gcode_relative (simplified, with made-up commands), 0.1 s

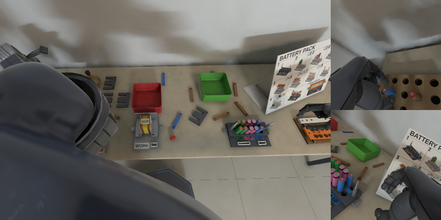R 614 -304 992, -8 33 -94, 55 80 23, 40, tips 15 19 125, 24 74 126, 6 74 125, -10 40 66, -21 39 60. L 185 827 973, 0 0 -100, -37 -93 0, 13, tips 15 -27 125, 16 -66 125, 6 -43 74, -10 -40 66, -21 -39 59. Base. Head 34 60. Camera 91 33 1526, 41 27 -87, 55 -83 0

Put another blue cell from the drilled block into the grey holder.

T1 G91 G1 X-0.8 Y2.9 Z1.1 A-0.3 B-0.1 C0.0 S39.5
T2 G91 G1 X-0.4 Y2.6 Z-2.2 A-0.2 B0.0 C0.0 S13.0
M100 (base) -9.1 12.7 0.1
